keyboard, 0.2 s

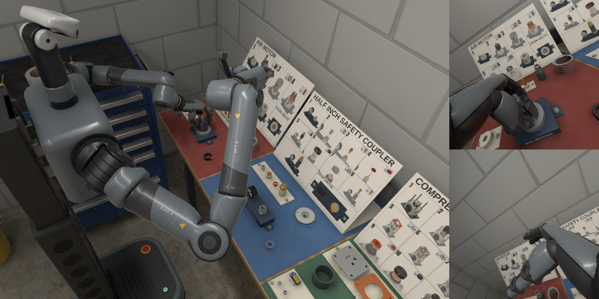R 64 575 904, -18 32 93, 98 5 17, 96, tips 17 -13 122, 29 106 123, 6 107 125, -13 40 67. L -94 976 1114, 23 97 -2, -82 18 -54, 36, tips 17 -20 124, 26 -73 124, 6 -73 124, -14 -43 56. Base. Camera 1861, 0 71 70, 100 0 0

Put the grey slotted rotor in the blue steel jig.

R> x9 thumb 0 10 2 index -1 -9 1 middle 0 -10 0 L> f2 x13 thumb -5 31 12 index 2 -16 5 middle 0 -14 5
